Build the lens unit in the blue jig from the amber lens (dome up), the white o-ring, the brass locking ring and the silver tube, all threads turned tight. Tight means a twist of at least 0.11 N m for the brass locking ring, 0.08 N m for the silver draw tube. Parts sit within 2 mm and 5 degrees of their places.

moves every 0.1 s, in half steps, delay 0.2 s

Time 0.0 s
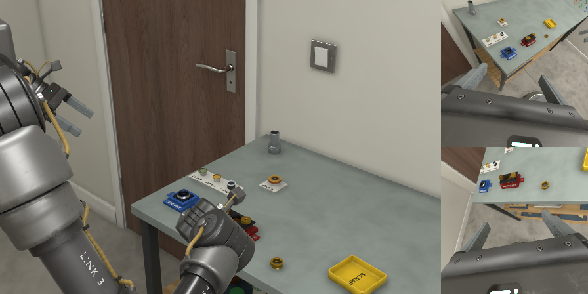C527 R498678493507568573589529465110e476651385 L414657589579561494495497400110e312572596

hold
B504500494
B513500480
R503502500 L504500502 B525499461
R508504500 L511502503 B535498447
L516504501 B539498441
L511502500 B537498446
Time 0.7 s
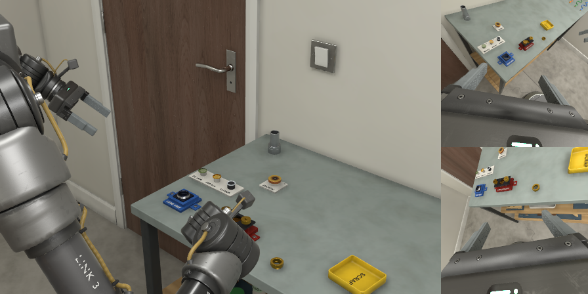C527 R508677486515567572585528456110e477651380 L434656590578561486485497401110e335572607

B528499458
B516500476
R487492498 L482494497
R489494502
L492500501
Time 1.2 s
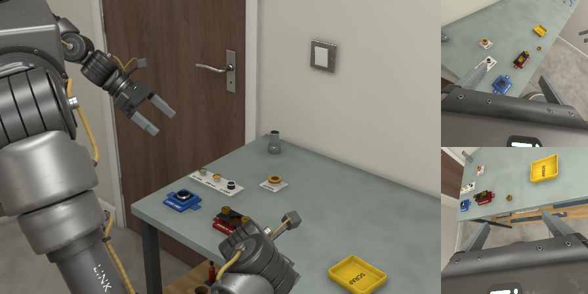C527 R524678476523568570579529446110e478651375 L465657588575561476472497404110e366572618

hold
hold
hold
hold
hold
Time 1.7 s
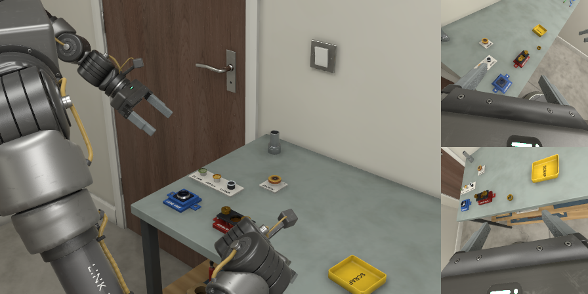C527 R523678476523568570579529446110e478651375 L463657589575561476472497404110e365572618

hold
hold
hold
hold
R498502499
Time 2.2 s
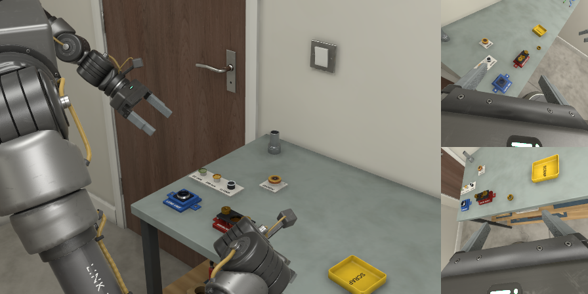C527 R523678476523568570579529446110e478651375 L463657589576561476472497404110e365572618

R498508499e500508500 Le500500500
R500512500e500514500 L500498500e500500500
R502518501e502518501 Le498500499
R502520501e502520501 Le498500499
R500524500e500526500 Le498500499
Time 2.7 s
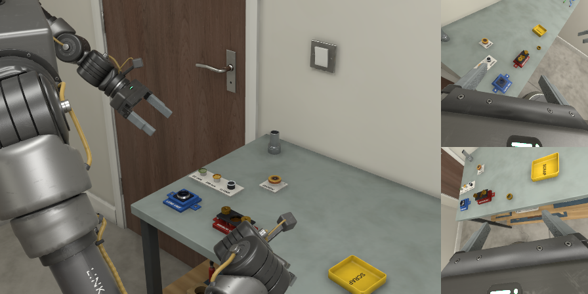C527 R523680476523568570579529446110e478653375 L463656589576561476472497404110e365572618

R498526499e500530500 Le498500499
R498532499e501532498 L498498499e497500498
R500536500e501536498 Le497500498
R500538500e500538500 Le496500495
R500540500e500542500 Le496502495
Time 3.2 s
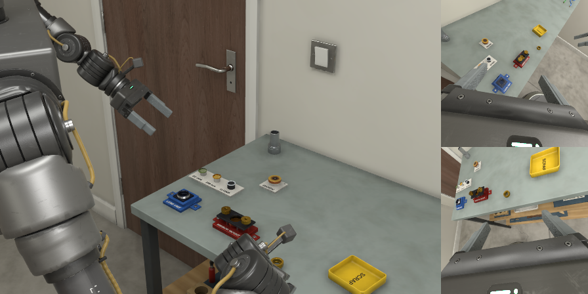C527 R523688476523568570579529446110e478661375 L463656589576561476473497404110e365572618

R500542500e500544500 Le495502494
R500544500e500544500 Le496502492
R500546500e498544499 Le496502492
R500548500e497544500 Le495502489
R501550498e496546499 Le495502489
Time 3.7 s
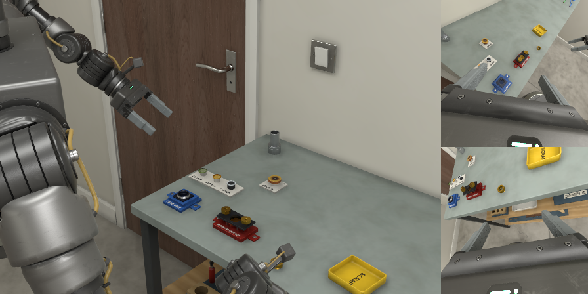C527 R523699476523567570579529446110e478671375 L463656588576561476473497404110e364573616

R500550500e496546499 Le495502487
R500548500e497546500 Le495502487
R500546500e498546499 Le493504485
R501546498e498546499 Le494504484
R500544500e500544500 Le493504483
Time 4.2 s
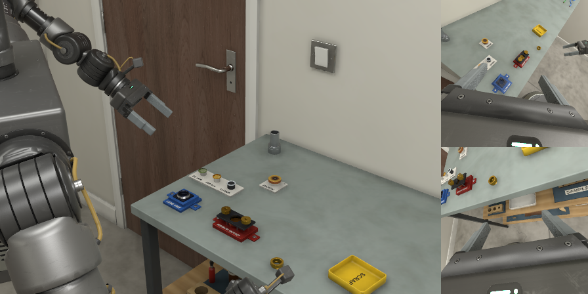C527 R523711476523568570579529446110e477683376 L463656588576561476473497404110e362573613

R500544500e500544500 Le493506483
R500542500e500544500 L500500500e493506483
R498540499e501542498 Le494506481
R498538499e503542500 Le492506480
R500536500e506542499 Le492508480
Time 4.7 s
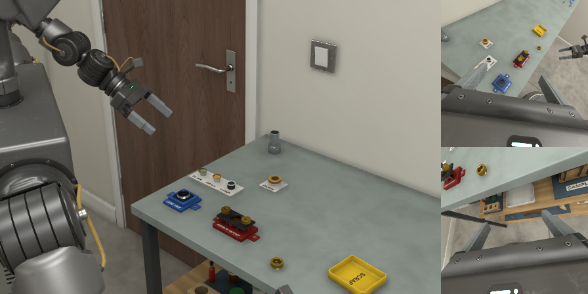C527 R523722476523568570579529446110e477694375 L463656589576561476473497404110e361575609

R501534498e507540500 Le493510478
R500528500e506534499 L500500500e494508481
R500524500e503528500 Le495508487
R500520500e500520500 Le497506490
R500518500e499516502 L500502500e497506493
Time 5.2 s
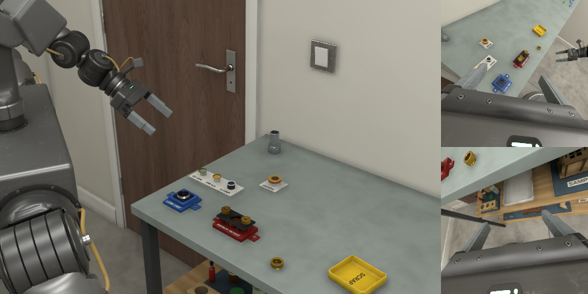C527 R523730476523568570579529446110e478703375 L463656588576561476472497404110e359576604

R500514500e499514502 Le499504494
R500510500e500510500
hold
hold
hold
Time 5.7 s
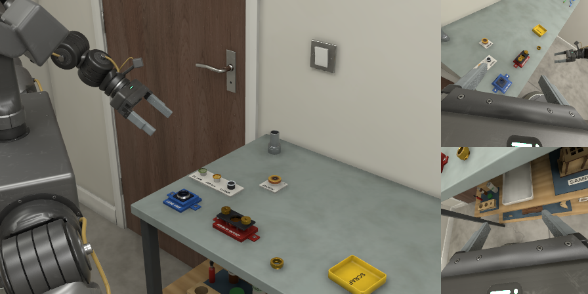C527 R523733476523568570579529446110e478706375 L463656588576561476472497404110e358577602

L512512511502492501460
L527526521502482504460
L545552534501468506460
L553572542503458507460
L549578542501458508460
L543572536501462508460
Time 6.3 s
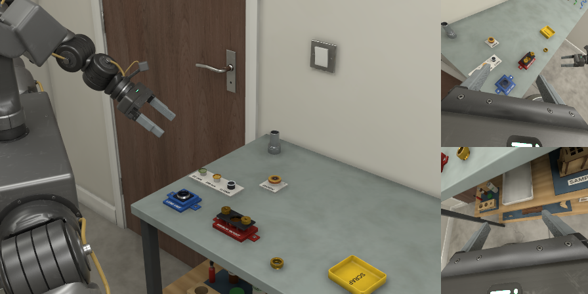C527 R523733476523568570579529446110e478706375 L469663593577563488487497401084e367585610

L539566532503466507500
L537564531501466506500
L537564531501466506500
L539568532500464507500e631490505
L543580536499460509500e665484492
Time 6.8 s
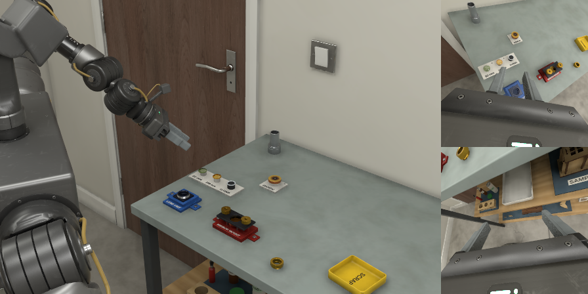C527 R523733476523568570579529446110e478706375 L480681602572568513520498402036e387596618

L551590539499454509500
L549588537499452509500
L543574533497456508500e657518454
L530548524498466506500e602522467
L516528516498476503500e554520482
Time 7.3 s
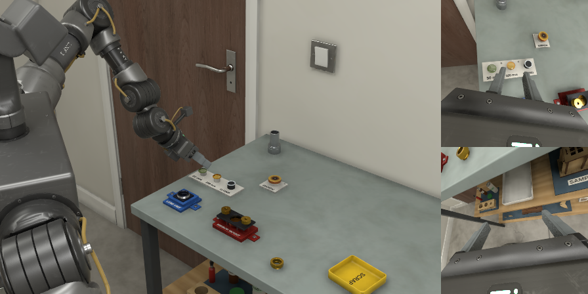C527 R523733476523568570579529446110e478706375 L492701612558573537554500416036e429595612

L504512508499488502500e526512491
hold
hold
hold
hold
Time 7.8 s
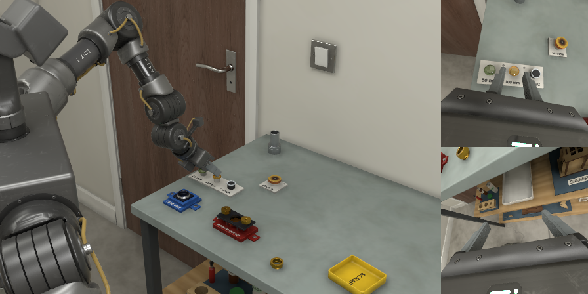C527 R523733476523568570579529446110e478706375 L495707614551575543565500424036e436598609

L507506505499508502500
L515514510499518502500
L516518512498522503500
L514518512498522503500
L511514508499518502500
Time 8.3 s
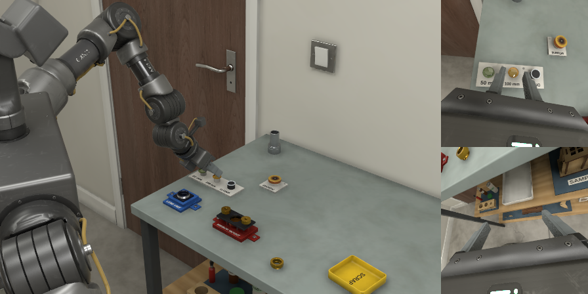C527 R523733476523568570579529446110e478706375 L497708615553575539559500419036e433600611

L507510505499512502500
L504504501500506500500
hold
hold
hold
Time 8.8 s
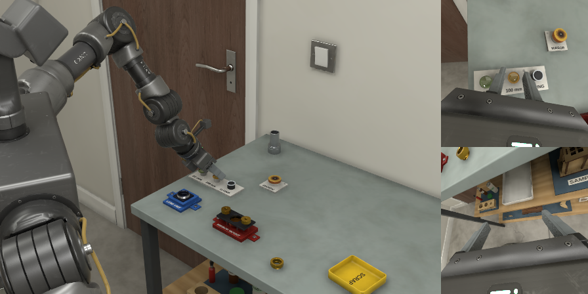C527 R523733476523568570579529446110e478706375 L499711617556576533550501413036e431602613

L498500499500500500485
hold
hold
hold
hold
hold
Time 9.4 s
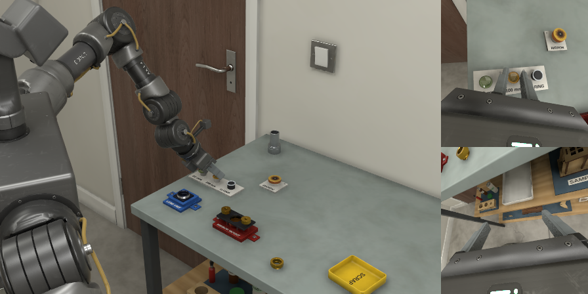C527 R523733476523568570579529446110e478706375 L499711617556576533550500413025e431602613

L498488499500506500500
L496470495500516500500
L488448486500524500500
L475434473498526499500
L471436468498528499500
L477454474500528500500
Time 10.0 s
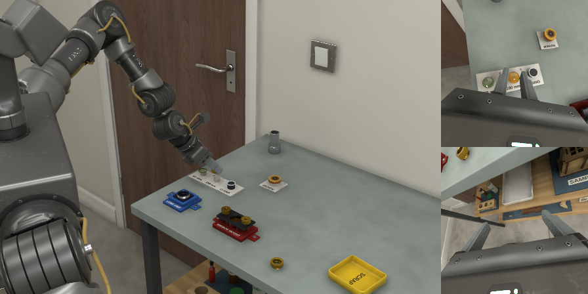C527 R523733476523568570579529446110e478706375 L496702614560576525538500407025e421597615

L487476484500522500500
hold
hold
hold
hold
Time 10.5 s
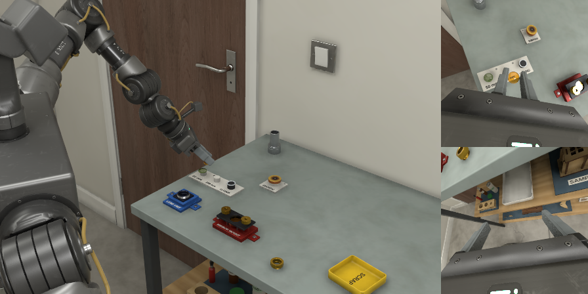C527 R523733476523568570579529446110e478706375 L493696610563576515524500403025e412594616

hold
L498498503
L491496509
L483490517500498500500
L474486523500496500500e453504508
L463484528500496500500e437508509
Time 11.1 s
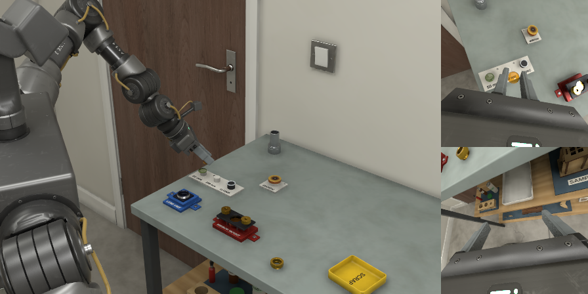C527 R523733476523568570579529446110e478706375 L492695612563576516524500403025e409594617

L456482530500496500500e424512510
L452484530501496498500e418518508
L450486526501496498500e414530508
L450492519501496498500e413536505
L454496509e417544503
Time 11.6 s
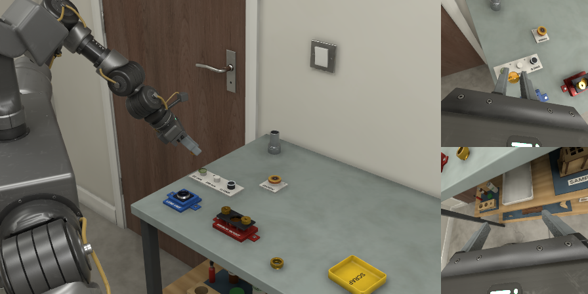C527 R523733476523568570579529446110e478706375 L481691619563576518527500404025e390598619

L460502498500500500500e428552501
L469504493500502500500e440550499
R500500500 L473506486501504498500e451548497
L478510479501506498500e459538496
L485512465501512498500e471536496
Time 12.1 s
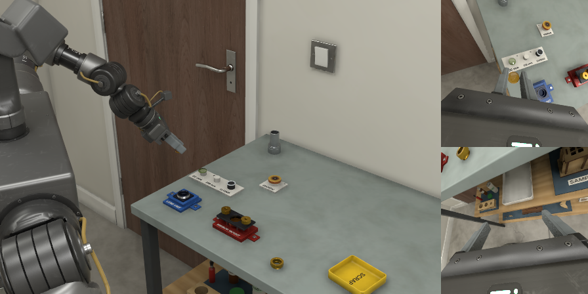C527 R523733476523568570579529446110e478706375 L471691619564575518527500404025e372610619

L492516448501516498500e486530500
L504516435500520497500e496534502
L511516432498522499500e493564500
L516512435498522499500e490592500
L519504445498520499500e501594496
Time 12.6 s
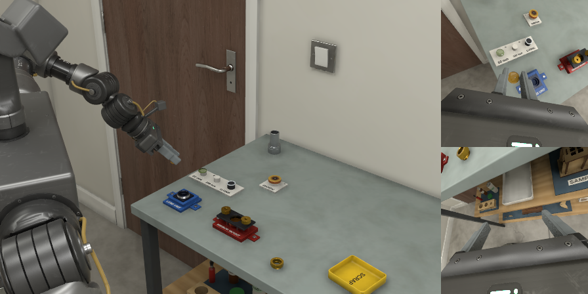C527 R523733476523568570579529446110e478706375 L470695606567574509513500401025e368620619

L517502451500518500500e510578497
L518498457501516498500e515564496
L517498463500514500500e513548499
L512500469500510500500
L509498480500508500500
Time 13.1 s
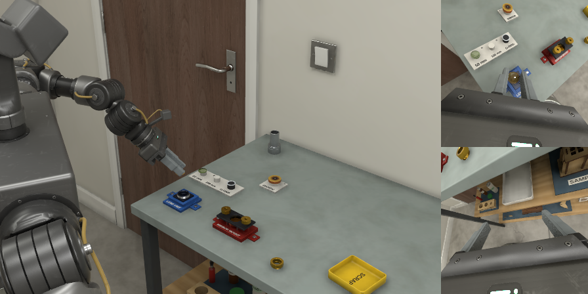C527 R523733476523568570579529446110e478706375 L475696594568573499498500400025e370639618

L505500486
hold
hold
hold
L500516500
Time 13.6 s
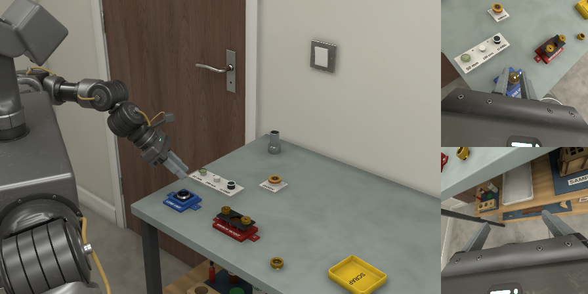C527 R523733476523568570579529446110e478706375 L476696591568573496494500400025e372643618

L500532500500500503500
L500548500499500504500
L499554502501500506500
L499546502
L500528500500500503500
L500514500500500503500
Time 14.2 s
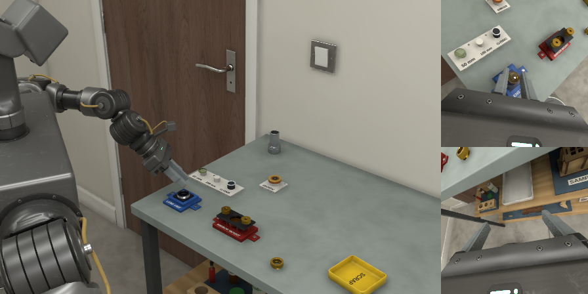C527 R523733476523568570579529446110e478706375 L476705591566575496494500400025e372650616

hold
hold
hold
hold
L497504500
L497506500
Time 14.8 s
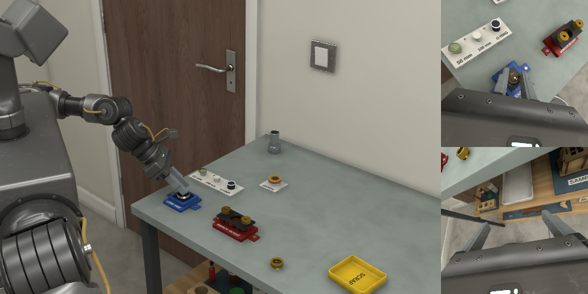C527 R523733476523568570579529446110e478706375 L476708591565576496494500400025e373652616

L497506500
L500504500
hold
hold
hold
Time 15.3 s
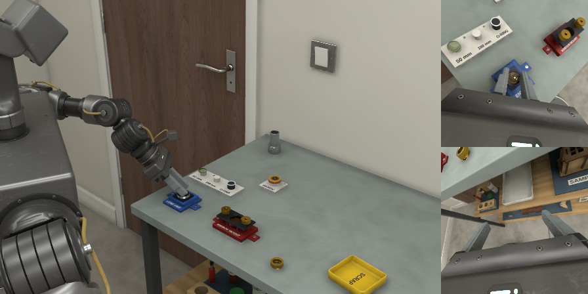C527 R523733476523568570579529446110e478706375 L476709591565576496494500400025e372652616

L500500500500500500511
hold
hold
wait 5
L503492502500494500500
L509478504500486500500
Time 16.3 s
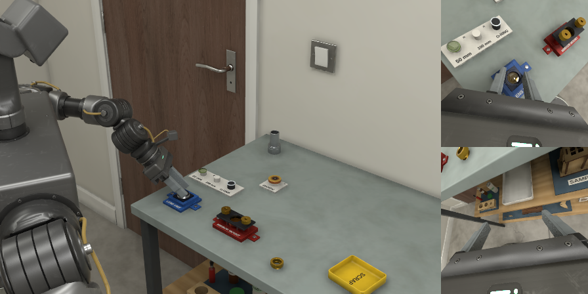C527 R523733476523568570579529446110e478706375 L476709591565576496494500400036e372652616

L531470512500474500500
L559468524501462498500
L584476537500454497500
L598486545501450498500e638544492
L595498542501450498500e639518490
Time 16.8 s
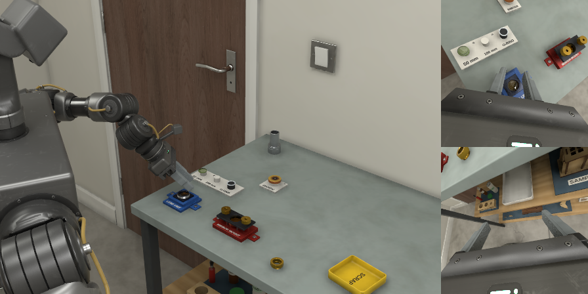C527 R523733476523568570579529446110e478706375 L484704595565576510515500401036e387660615

L584506537501448498500e630500489
L560512530501456498500e601492488
L533514519503468500500e567494491
L515514510503482500500e535496495
L505510503e514496498
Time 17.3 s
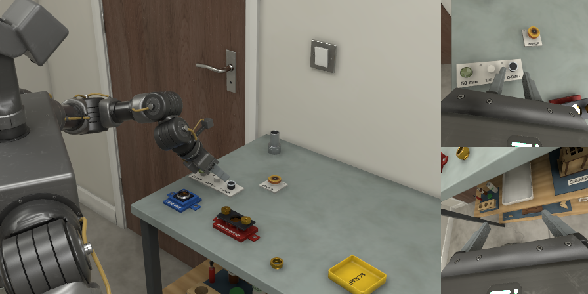C527 R523733476523568570579529446110e478706375 L504704604557575534552500415036e414661613

L500504503500496500500e506492502
hold
L500500500
hold
hold
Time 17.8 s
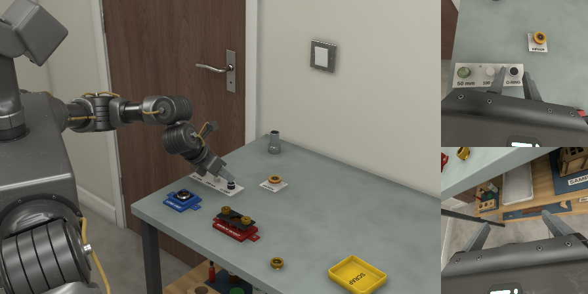C527 R523733476523568570579529446110e478706375 L505706605555574539558500418036e416660613

hold
L508508503
L513518506
L517524510
L515522510
L511516508
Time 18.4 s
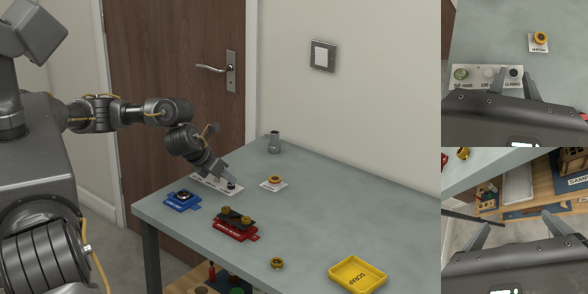C527 R523733476523568570579529446110e478706375 L507709606555574539558500418036e416662612

L508510506
hold
hold
hold
L500500500500500500486
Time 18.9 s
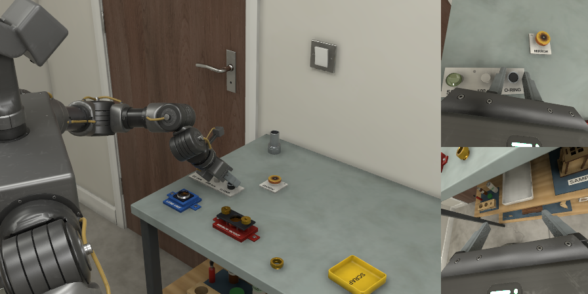C527 R523733476523568570579529446110e478706375 L509711607555574539557500418036e416663612

hold
hold
hold
L498496499
L494486498
L486474495
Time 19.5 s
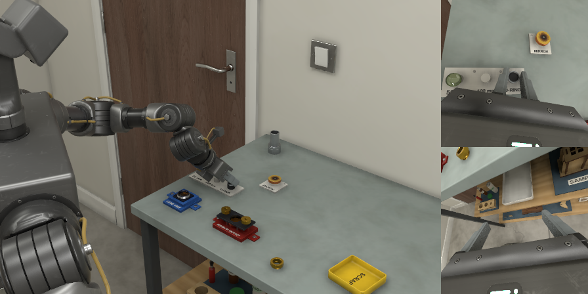C527 R523733476523568570579529446110e478706375 L509711607555574538557500418025e416663612

L464466482500498500500e502468514
L440466470500496500500e501450520
L425474467e495436524
L424482466500496500500e503414527
L424492469e511400522
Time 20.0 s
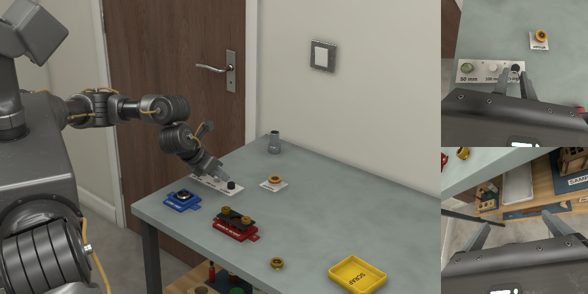C527 R523733476523568570579529446110e478706375 L498704602555574539559500419025e415654616

L428498471499496502500e524398515
L430502470499496502500e539404503
L434510473499496502500e553416494
Re497498500 L440518475500496503500e574428481
L457522484500496503500e567454478
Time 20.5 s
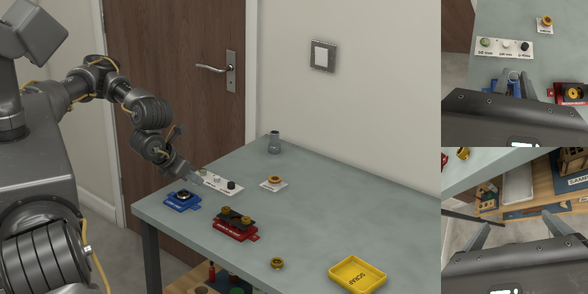C527 R523733476523568570579529446110e478706375 L481704594554574541561499420025e422631619

L480518493e539476486
L493518500e515494493
Le510490497
Re498498499
L501500498500498500500
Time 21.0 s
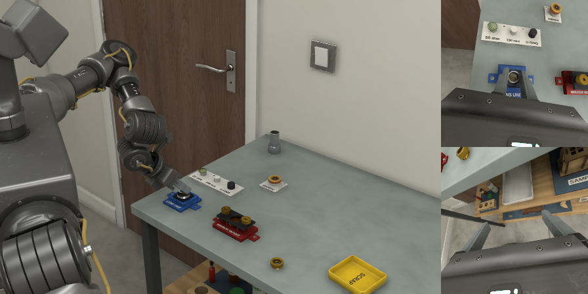C527 R523733476523568570579529446110e478707375 L475708593553574542562500422025e431625616

hold
hold
hold
hold
hold
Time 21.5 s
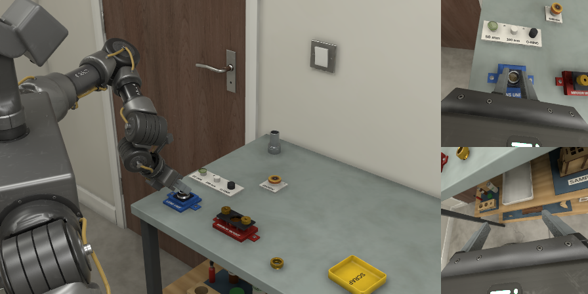C527 R523733476523568570579529446110e478706375 L475708592552574542563500422025e432624615

L500502500
L499506502e495500504
Le494498501
L500502500e500494500
L500500497e501494498
Re503502500 Le500494500
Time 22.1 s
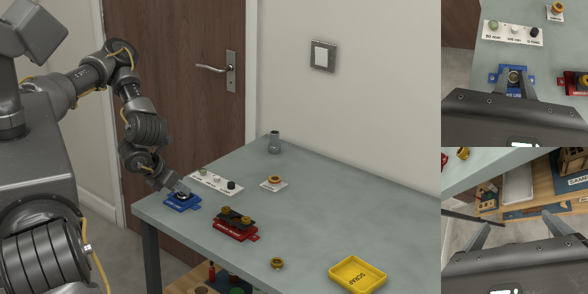C527 R523733476523568570579529446110e478706375 L475709593552574542563500422025e432624615

Re506506499 Le499498502
Re508510499 Le499500502
Re508510499 Le500500500
Re508508499 L500500500e500500500
L500500500
hold
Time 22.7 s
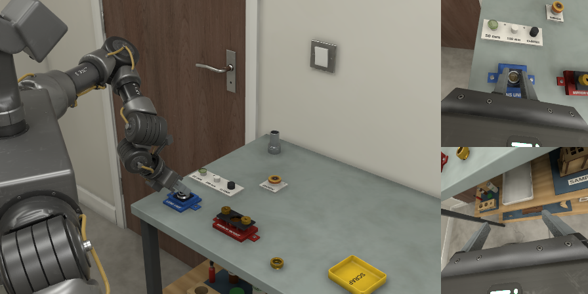C527 R523733476523568570579529446110e477705375 L475709592552574542563500422025e432623615

hold
hold
L500500500500500500518
hold
hold
hold
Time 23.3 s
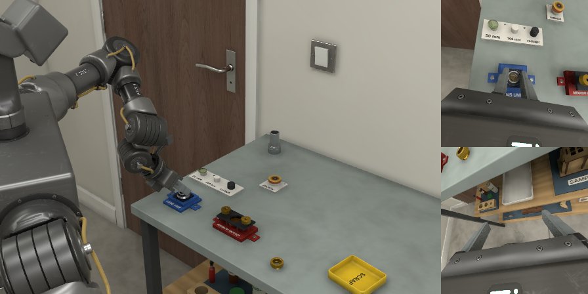C527 R523733476523568570579529446110e478706375 L475709592552574542563500422025e433623615

hold
hold
L501490498500504500500
L508476496500508500500
L526464487500512500500
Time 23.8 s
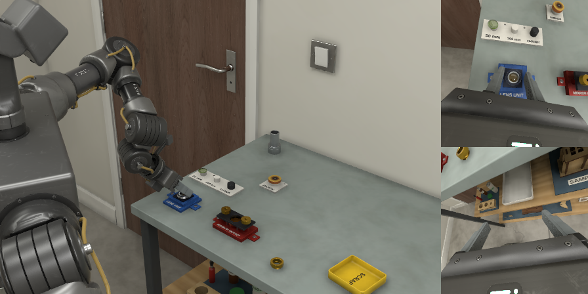C527 R523733476523568570579529446110e478706375 L475709592552574542562500422043e432623615

L554458472500516500500
L578462455500522500500
L595470438500524500500
L600480424500524500500e576486461
L597486414500524500500e586484451
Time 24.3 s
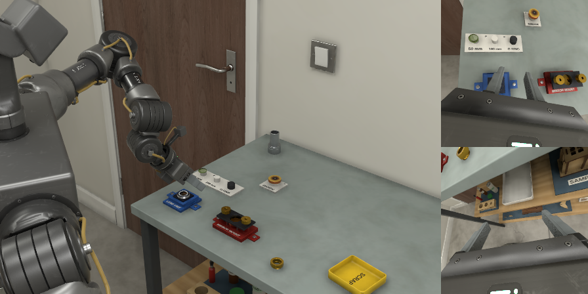C527 R523733476523568570579529446110e478706375 L490700584558574533550500413043e435618614

L591492410500524500500
L584496402500524500500
L577500398498524499500
L570502393498524499500e569508441
L563506390500524500500e569506434
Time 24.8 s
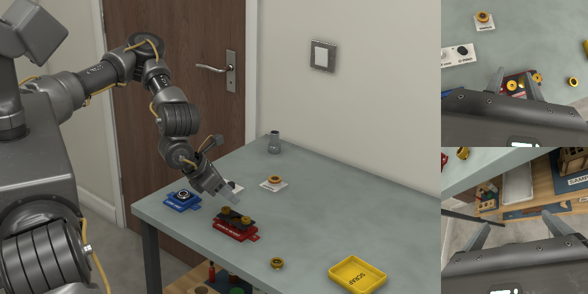C527 R523733476523568570579529446110e478706375 L512698561563574521531500405043e456617600

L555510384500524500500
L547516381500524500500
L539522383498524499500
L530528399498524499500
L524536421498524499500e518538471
